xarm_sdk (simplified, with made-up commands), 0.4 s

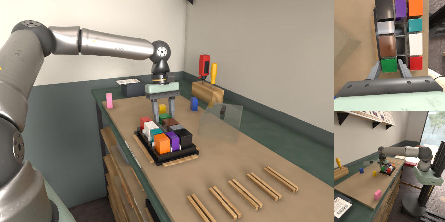R 542 114 75, -8 -20 -98, -94 34 0, 48. Base. Camera 37 -386 401, 66 64 -39, 70 -71 1
arm.set_servo_cartesian([541.7, 113.7, 75.3, 179.8, -12.2, -110.0])
arm.set_gripper_position(372)
base.move(0.0, 0.0, 0.0)

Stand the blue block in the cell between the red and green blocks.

arm.set_servo_cartesian([545.2, 114.3, 98.0, 179.7, -12.2, -109.3])
base.move(0.1, 0.0, 0.0)
